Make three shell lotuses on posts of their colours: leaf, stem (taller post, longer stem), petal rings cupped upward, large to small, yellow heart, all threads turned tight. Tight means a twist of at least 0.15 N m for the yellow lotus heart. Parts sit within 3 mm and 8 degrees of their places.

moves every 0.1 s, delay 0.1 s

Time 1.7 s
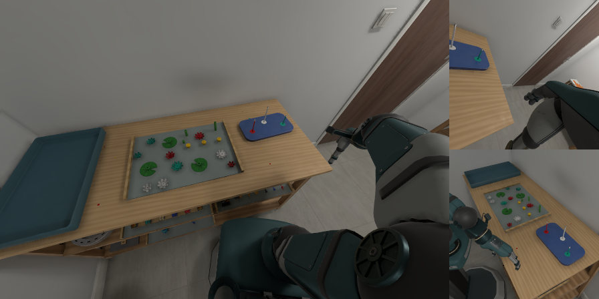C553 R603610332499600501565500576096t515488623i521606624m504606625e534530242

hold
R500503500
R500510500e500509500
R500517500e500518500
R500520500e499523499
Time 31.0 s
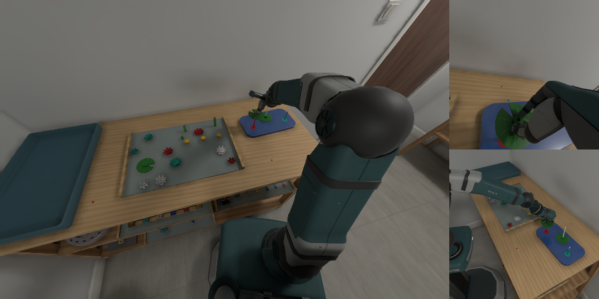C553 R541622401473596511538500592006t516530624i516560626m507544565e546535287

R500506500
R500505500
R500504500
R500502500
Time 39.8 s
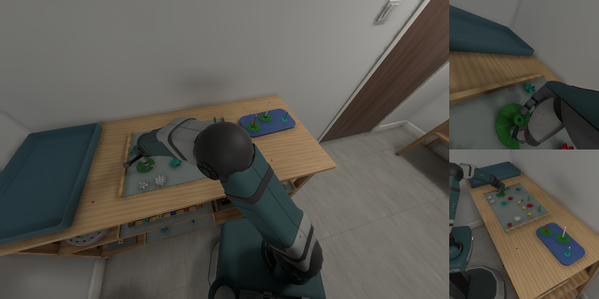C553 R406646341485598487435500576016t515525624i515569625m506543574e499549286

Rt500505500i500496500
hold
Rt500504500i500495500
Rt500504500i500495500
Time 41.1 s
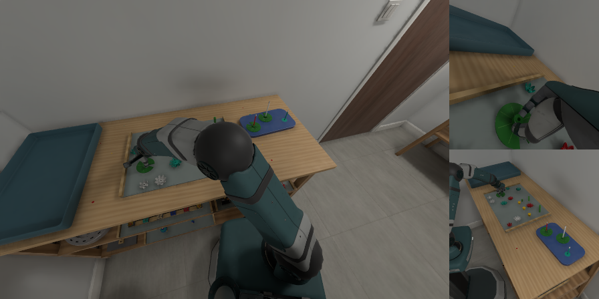C553 R407646341485598487435500576006t515531624i515560625m507544570e499549286

Rm500500497
Rm500500497
hold
R500499500
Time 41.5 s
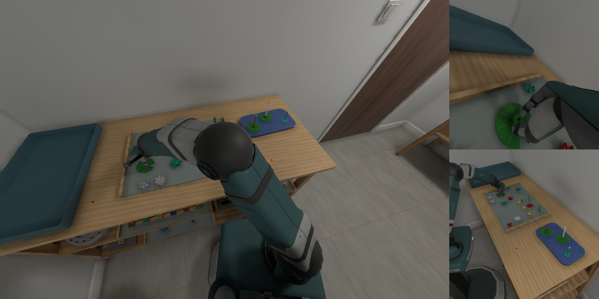C553 R407646341485598487435500576007t515531624i516561625m507544567e499549286

R500496500
R500491500
R500486500
R500484500
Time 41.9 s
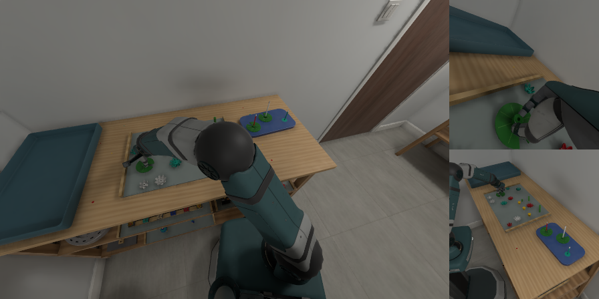C553 R407644341485598487435500576007t516531624i516561626m507544566e500548286

R500485500
R501490500
hold
hold
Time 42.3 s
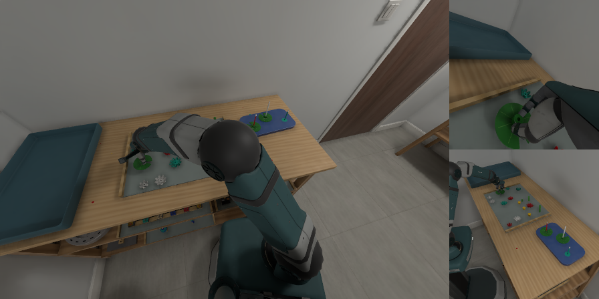C553 R407639341485598487435500576007t516531624i516561626m507544566e501547285

hold
R505494502
R511487504500501500500
R521484508500503500500
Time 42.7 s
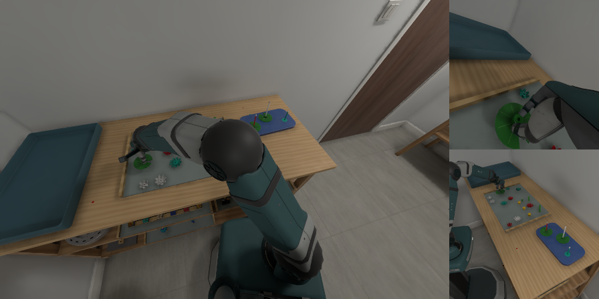C553 R408637342485598487435500576007t516531624i516561626m507544566e502547284

R531486513500505500500
R542488518500507500500
R550488521500509500500
R557489524500510500500t501507498i500494498m500501499
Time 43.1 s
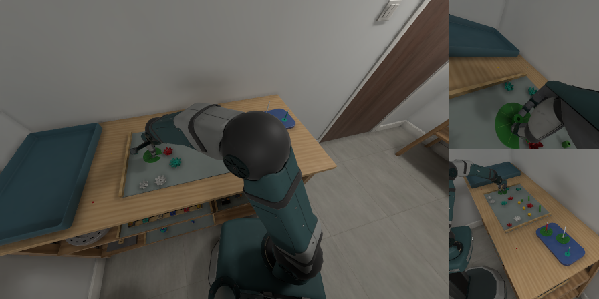C553 R422632347483598489441500581007t516531624i516561626m507544566e510541283

R561490526500511499500t502508498i501493498m500501498
R563490527499512499500t501509497i501491497m500501498
R563490527499513499500t501510497i501490496m500500498
R564490527500513500500t501511497i502489496
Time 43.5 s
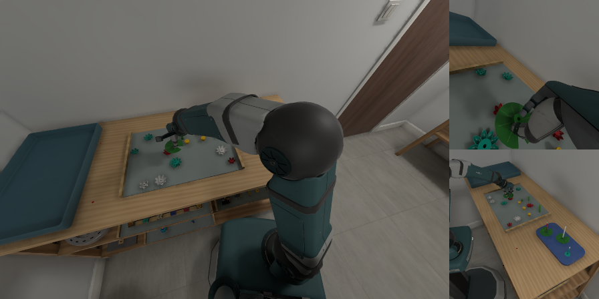C553 R449627358482598491457500590006t516531624i516560625m507545564e524535279

R565490527500513500500t501512496i502489496m500500499
R565490527500514499500t500507498
R565490528500514499500
R553492523500512499500t498496503i499505503m499499511
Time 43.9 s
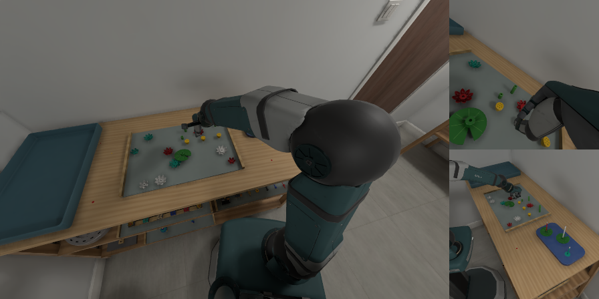C553 R474623369480598495476500597000t517540622i517552622m507545563e533532275

R531496513t499497503
Rt499499502i499503502
Rt500503501i500498501
Rt499505500
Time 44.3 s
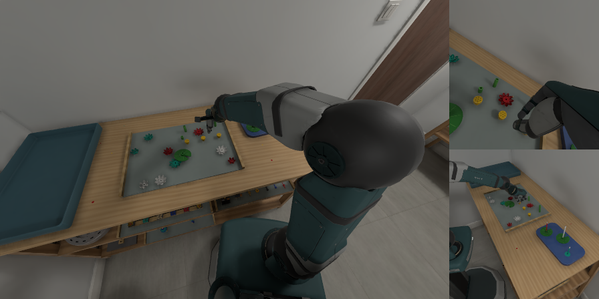C553 R481622372480598496481500598000t515538624i516556625m506544574e535532275

R498499499500500500500t500490500i499509500
R493496496500499500500t500478500i499521500
R488494494500497500500
R480499490499496501500
